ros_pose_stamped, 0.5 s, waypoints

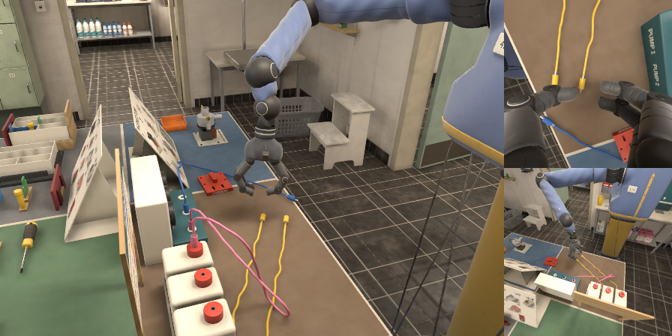R 582 -373 105, 13 16 -98, 94 -34 7, 35, tips 0 -29 159, 15 28 160, -15 28 160. Base. Camera 900 581 764, -26 -83 -49, -96 29 0
pose: {position: {x: 0.5817, y: -0.3729, z: 0.1045}, orientation: {x: -0.812, y: -0.574, z: -0.097, w: 0.028}}
gripper: {position: 0.0346}
thumb: {thumb_x: 0.0000, thumb_y: -0.0292, thumb_z: 0.1588}
index: {index_x: 0.0152, index_y: 0.0279, index_z: 0.1598}
middle: {middle_x: -0.0152, middle_y: 0.0279, middle_z: 0.1599}
base: {forward: 0.0000, left: 0.0000, turn_left: 0.000}

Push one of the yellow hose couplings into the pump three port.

pose: {position: {x: 0.5748, y: -0.3740, z: 0.0697}, orientation: {x: -0.820, y: -0.573, z: 0.000, w: 0.003}}
gripper: {position: 0.0345}
thumb: {thumb_x: 0.0000, thumb_y: -0.0282, thumb_z: 0.1588}
index: {index_x: 0.0152, index_y: 0.0284, index_z: 0.1603}
middle: {middle_x: -0.0152, middle_y: 0.0278, middle_z: 0.1598}
